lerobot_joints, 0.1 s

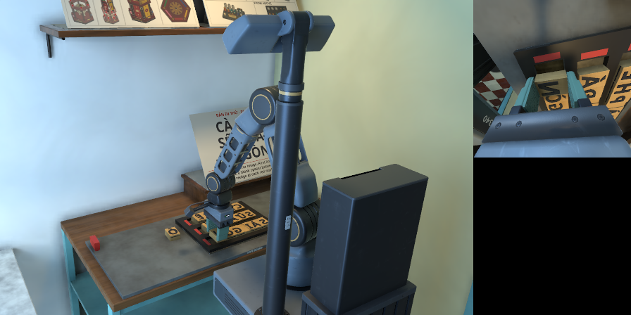R joints -14 16 136 -2 24 -79, 376 74 57, 7 0 -100, 100 7 7, 49. Torso joints 489. Base. Camera -711 695 790, 79 -50 -35, -52 -85 4
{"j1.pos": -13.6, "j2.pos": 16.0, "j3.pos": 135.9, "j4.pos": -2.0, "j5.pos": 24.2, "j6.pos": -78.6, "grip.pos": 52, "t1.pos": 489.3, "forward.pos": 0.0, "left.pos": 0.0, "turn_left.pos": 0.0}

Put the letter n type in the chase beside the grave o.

{"j1.pos": -13.5, "j2.pos": 16.4, "j3.pos": 136.2, "j4.pos": -2.3, "j5.pos": 23.6, "j6.pos": -78.4, "grip.pos": 43, "t1.pos": 489.4, "forward.pos": 0.0, "left.pos": 0.0, "turn_left.pos": 0.0}
